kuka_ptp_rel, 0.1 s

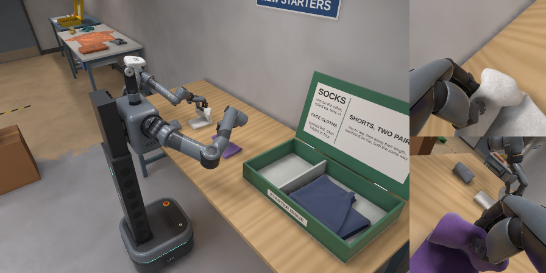R joints 37 69 -31 111 119 -71 -57, 491 -157 95, -3 21 -98, -9 97 21, 1, tips 18 45 119, 25 62 125, 6 63 126, -13 54 121. L joints 75 85 -95 133 24 -54 93, 560 181 96, 20 0 -98, -98 4 -20, 1, tips 19 -45 120, 25 -62 125, 6 -62 125, -13 -54 121. Torso joints 571. Base. Camera -310 -1376 1076, 40 72 -56, 85 -52 -6

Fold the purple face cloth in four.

R: PTP_REL {A1 -1.23, A2 -0.11, A3 0.53, A4 -0.75, A5 0.86, A6 0.04, A7 -1.73}
R: GRIP(0.0)
L: PTP_REL {A1 -1.66, A2 0.12, A3 -0.21, A4 0.34, A5 -3.73, A6 -0.22, A7 1.98}
L: GRIP(0.0)
